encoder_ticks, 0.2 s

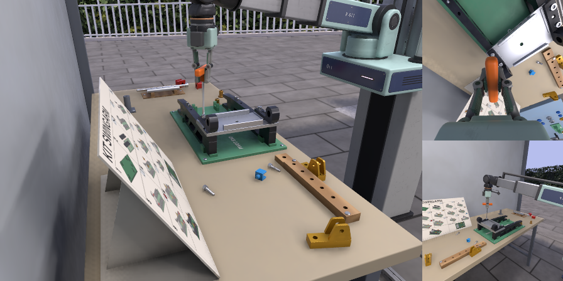R joints -11 99 128 128 0 -98 139, 750 132 1020, 2 1 -100, -79 62 -1, 16. Torso joints 642. Base. Camera 1010 989 1237, -28 -86 -43, -95 32 -3
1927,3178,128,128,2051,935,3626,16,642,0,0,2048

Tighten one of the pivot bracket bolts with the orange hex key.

1928,3178,129,129,2052,929,3245,0,642,0,0,2048
